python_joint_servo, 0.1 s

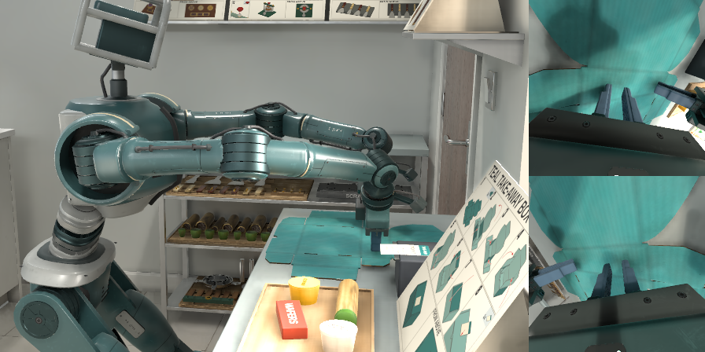R joints 98 22 -110 61 -51 61 -148, 602 -70 25, 5 49 -87, -7 -87 -49, 20. L joints 93 16 -102 46 -51 72 -162, 614 60 27, -4 -51 -86, -7 -86 51, 20. Torso joints 300. Base. Camera 447 -1511 476, -6 98 -21, 100 6 0
right.servo_j([1.708, 0.390, -1.916, 1.066, -0.883, 1.064, -2.578])
right.gripper.move(0.020)
left.servo_j([1.620, 0.279, -1.784, 0.807, -0.884, 1.260, -2.825])
left.gripper.move(0.020)
torso.move(0.300)
base.move(0.000, 0.000, 0.000)

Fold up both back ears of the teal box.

right.servo_j([1.754, 0.403, -1.946, 1.082, -0.914, 1.116, -2.553])
left.servo_j([1.662, 0.281, -1.815, 0.800, -0.920, 1.315, -2.814])
